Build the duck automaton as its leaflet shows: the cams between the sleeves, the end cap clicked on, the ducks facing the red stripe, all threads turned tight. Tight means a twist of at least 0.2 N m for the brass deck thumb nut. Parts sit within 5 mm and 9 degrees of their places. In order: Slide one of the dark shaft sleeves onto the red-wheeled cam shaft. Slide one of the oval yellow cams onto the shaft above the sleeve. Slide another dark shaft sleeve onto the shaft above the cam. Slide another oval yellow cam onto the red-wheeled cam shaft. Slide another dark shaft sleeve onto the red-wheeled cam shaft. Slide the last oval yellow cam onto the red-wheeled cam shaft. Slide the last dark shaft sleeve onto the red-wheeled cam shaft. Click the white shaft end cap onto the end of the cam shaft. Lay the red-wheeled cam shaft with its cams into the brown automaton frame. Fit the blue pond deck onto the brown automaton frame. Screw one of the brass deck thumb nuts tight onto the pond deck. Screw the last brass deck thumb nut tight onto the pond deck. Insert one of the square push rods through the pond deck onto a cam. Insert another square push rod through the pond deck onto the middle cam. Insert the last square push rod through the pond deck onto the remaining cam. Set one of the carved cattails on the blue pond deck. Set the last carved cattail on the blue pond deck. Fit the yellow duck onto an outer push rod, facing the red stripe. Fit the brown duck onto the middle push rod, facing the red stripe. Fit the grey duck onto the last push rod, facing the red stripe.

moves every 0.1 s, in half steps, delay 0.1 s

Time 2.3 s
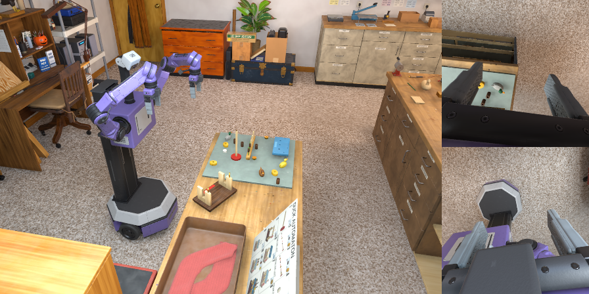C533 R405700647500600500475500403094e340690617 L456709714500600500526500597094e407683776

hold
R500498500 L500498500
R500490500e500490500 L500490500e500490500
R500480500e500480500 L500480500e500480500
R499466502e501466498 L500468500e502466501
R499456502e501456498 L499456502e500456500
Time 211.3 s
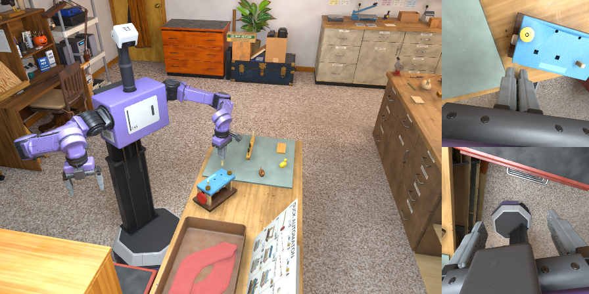C533 R373697480500600500404500474094e307675520 L494730574500600501437501423007e494693655

L464484418497508500500e472492417
L470488436498506499500e473498435
L479496452e479496452
L485510469500502500500
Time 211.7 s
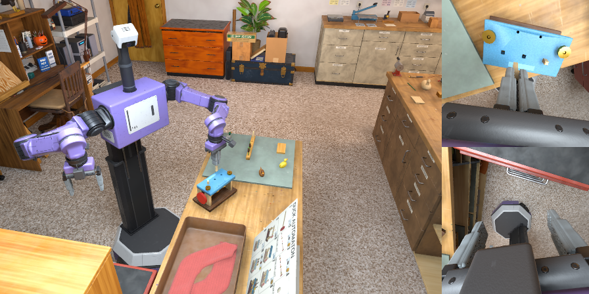C533 R373697480500600500404500474094e307675520 L489728561501600501434501425007e490691643

L492522484
L498520493
hold
hold
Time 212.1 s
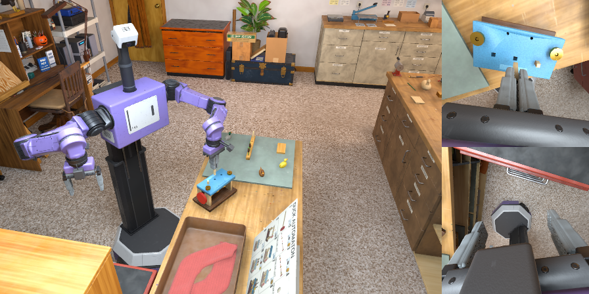C533 R374697480500600500404500474094e307675520 L488731559500600501433501426007e488693641

hold
L500510503
L500522503497500500500
L500532503
L500532500
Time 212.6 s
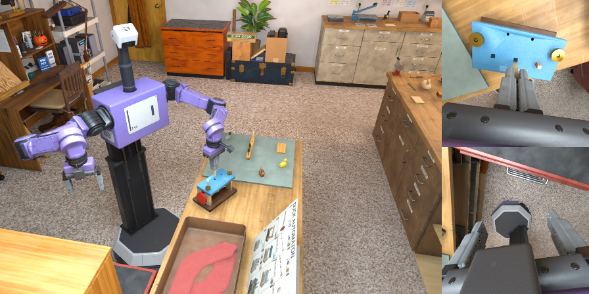C533 R373697480500600500404500474094e307675520 L488733559500600500433500425007e489694642

L500528500
L500522500e496522502
L500516500e497516500
hold
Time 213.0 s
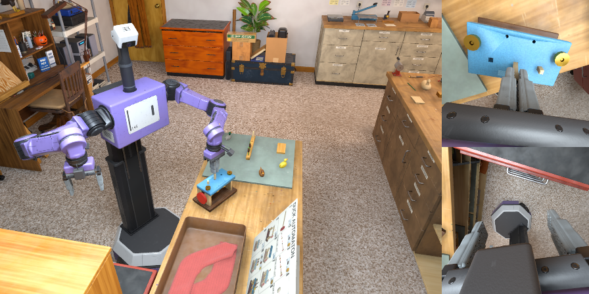C533 R373697480500600500404500474094e307675520 L488738559500600500433500425007e488698642

hold
hold
L500514500
L500530500
L500542500
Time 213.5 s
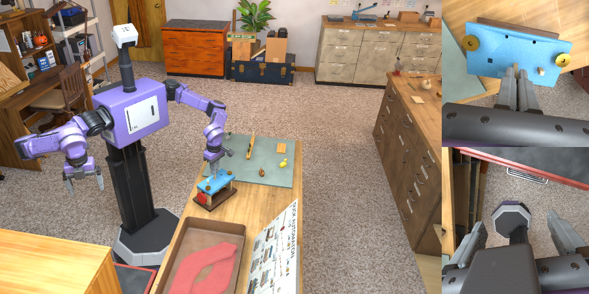C533 R373697480500600500404500474094e307675520 L488739559500600500433500425007e488699642

L500544500
L500536500
L500528500e495522504
L500516500
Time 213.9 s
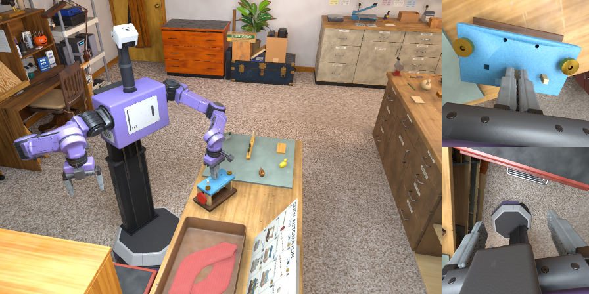C533 R373697480500600500404500474094e307675520 L488746559500600500433500426007e487702643

hold
hold
hold
L500500500500500500515
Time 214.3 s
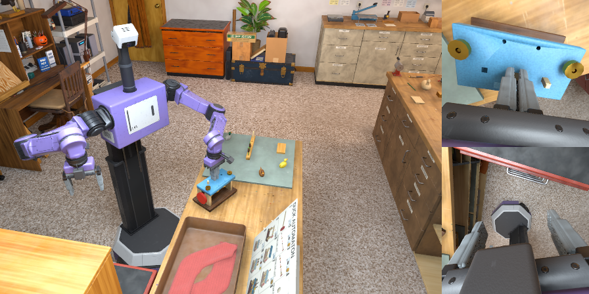C533 R373697480500600500404500474094e307675520 L488747559500600500433500426007e487703643

hold
hold
hold
L502496501
L500476503
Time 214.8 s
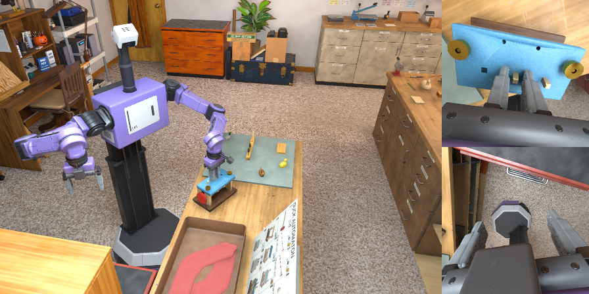C533 R373697480500600500404500474094e307675520 L488747559500600500433500426022e487703643

L504456508
L516454539500498500500
L533468577500494500503e532492571
L548488610500490500500
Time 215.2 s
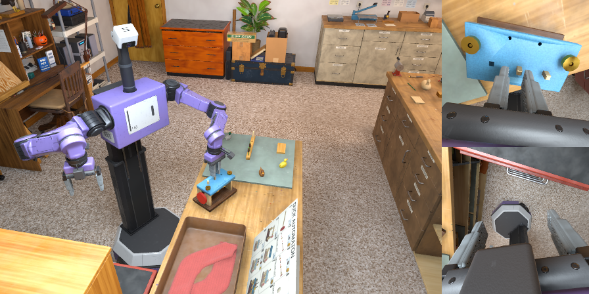C533 R373697480500600500404500474094e307675520 L490741564500600500434500425025e490700648

L554502625499490502500
L557510632502488501500e526504626
L555512630502486501500e516504626
L555512630502484501500e506504626
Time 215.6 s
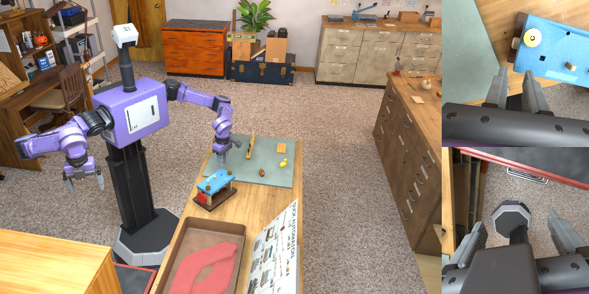C533 R374697480500600500404500474094e307675520 L499742585500600499439499420025e495701668

L555512630502484501500e498498623
L556512633502484501500e490492624
L556512633502482501500e482486621
L556512633500482500500e476480617
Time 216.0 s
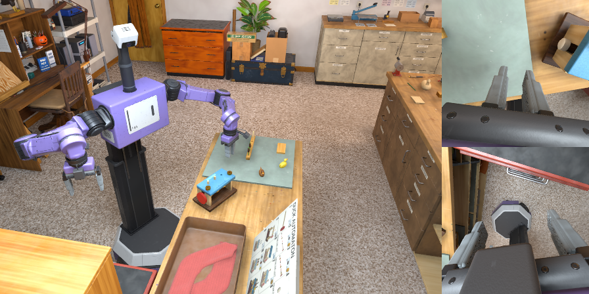C533 R374697480500600500404500474094e307675520 L509743607500600499447499415025e494700690

L555512630500482500500e469476612
L556510629501482498500e464472605
L556510629503482500500
L556510629503482500500
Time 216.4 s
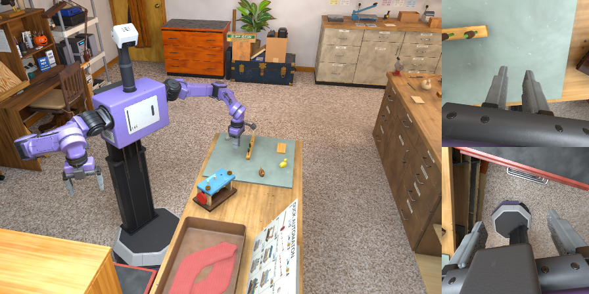C533 R373697480500600500404500474094e307675520 L518745629500600499457499410025e489695708

L554512629502482501500
L554512629500482500500
L555512630500482500500
L555510630500484500500
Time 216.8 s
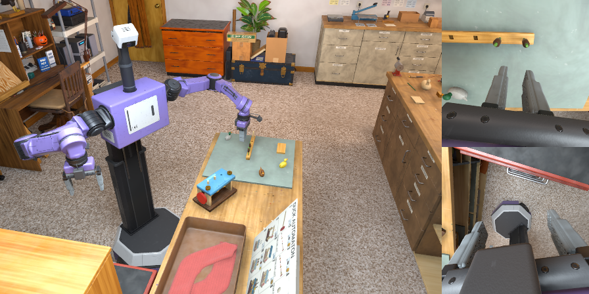C533 R373697480500600500404500474094e307675520 L528748651500600499467500406025e481688721

L555510630500484500500
L555510630500486500500
L555510628501486498500
L549510619501490498500
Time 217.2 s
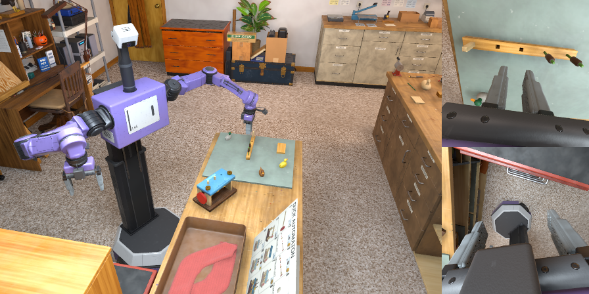C533 R373697480500600500404500474094e307675520 L537749673500600499475499403025e475682728

L543512604501492498500
L531520575500494500500
L520530547
L511526523
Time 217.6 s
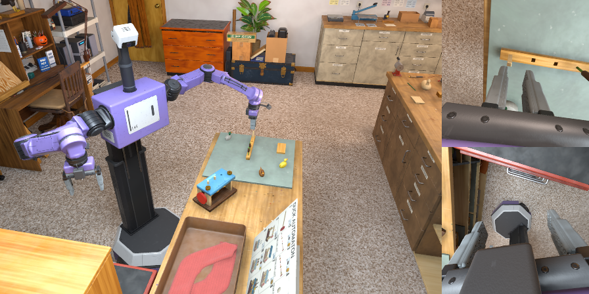C533 R373697480500600500404500474094e307675520 L543752688500600499479499402025e473681730

hold
hold
hold
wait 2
L500520497
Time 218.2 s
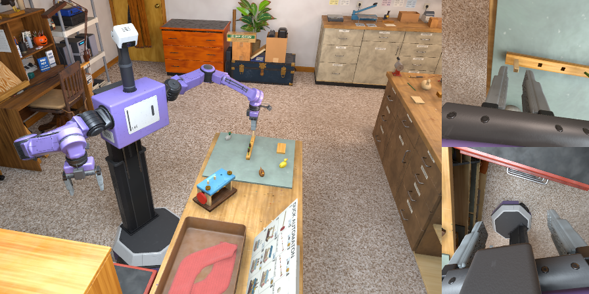C533 R373697480500600500404500474094e307675520 L544754689500600499479500402025e473681730

L498540496502502501500
L498550496
L498544499
L500528500
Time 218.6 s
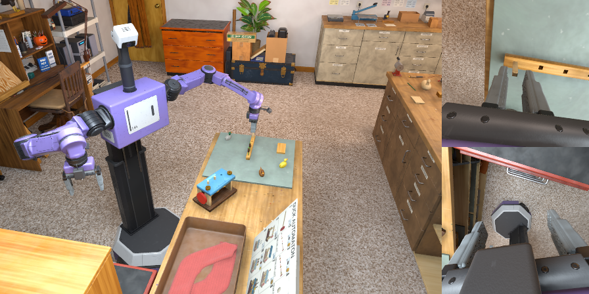C533 R373697480500600500404500474094e307675520 L544760688500600500478500402025e474683729

hold
hold
L500500500500500497475
hold
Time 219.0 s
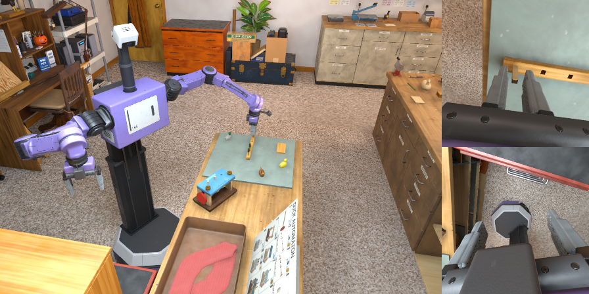C533 R373697480500600500404500474094e307675520 L543763688500600500478500402025e474683728

hold
hold
hold
hold
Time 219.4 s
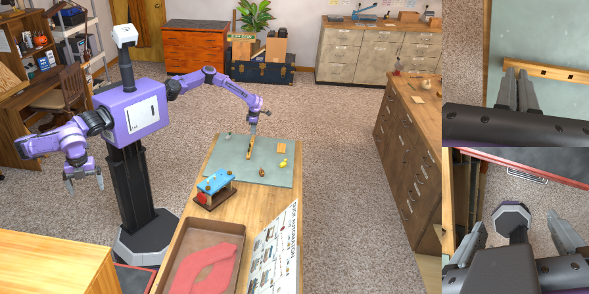C533 R374697480500600500404500474094e307675520 L544763688501600500478500402007e474683729

L500478500
L500456497
L494432481499502502500
L483426460
L470438426500506500500
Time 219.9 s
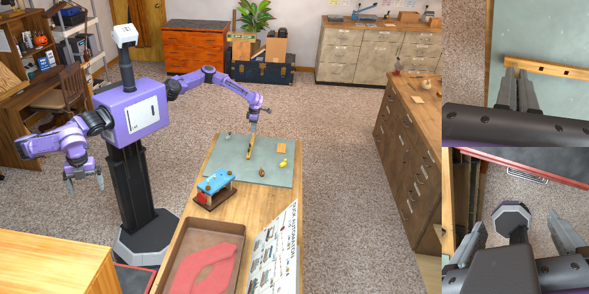C533 R374697480500600500404500474094e307675520 L543756687500600500478500403007e473682730

L459456400502508501500
L454470381502512501500
L450474376500514500500
L451474374500516500500
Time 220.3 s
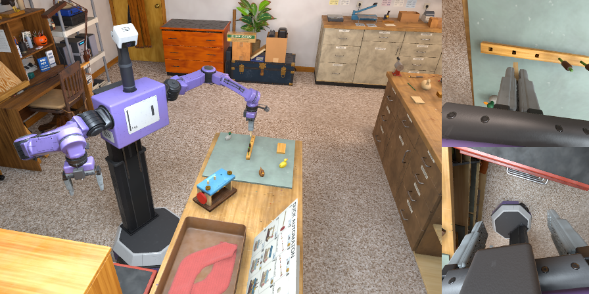C533 R373697480500600500404500474094e307675520 L537748670500600500473501404007e476684727

L448474375500516500500
L450474373499516502500
L450474373499518502500e544530441
L451476374500518500500e546532432
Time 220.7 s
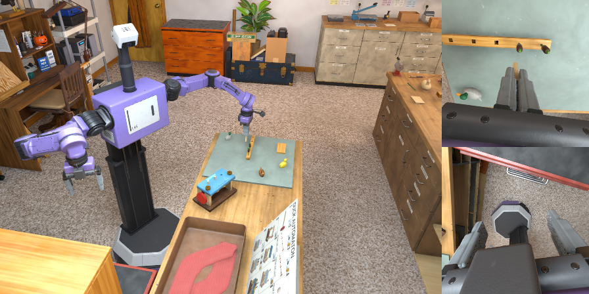C533 R373697480500600500404500474094e307675520 L528743649500600500464501407007e484688718

L450476376500518500500e546532422
L450476376500518500500e544528413
L450474376500520500500e542520407
L451474374500520500500e539514397
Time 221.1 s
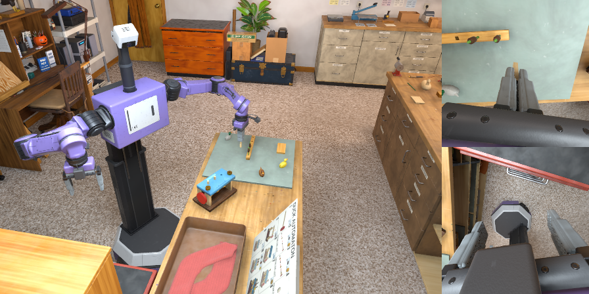C533 R374697480500600500404500474094e307675520 L519739628500600501454501411007e491693704

L450474373500520500500e533510395
L450474373498518499500e527508390
L448474375498516499500e520502385
L450474376498516499500e513498385
